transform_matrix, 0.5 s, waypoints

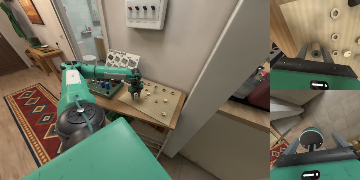R 551 -186 250, 0 0 -100, 0 -100 0, 110. L 437 481 46, 1 0 -100, 100 -5 1, 48. Base. Head 52 40. Camera 107 68 565, 47 60 -64, 79 -62 0
right matrix: 1.000 0.000 -0.002 0.551 0.000 -1.000 -0.002 -0.186 -0.002 0.002 -1.000 0.250; gripper: 0.110
left matrix: 0.053 0.999 0.006 0.437 0.999 -0.053 0.003 0.481 0.004 0.005 -1.000 0.046; gripper: 0.048
base: 0.000 0.000 0.000
head: 0.906 0.697

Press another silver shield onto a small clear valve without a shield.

left matrix: 0.061 0.998 0.004 0.438 0.998 -0.061 0.001 0.480 0.002 0.004 -1.000 0.045; gripper: 0.000
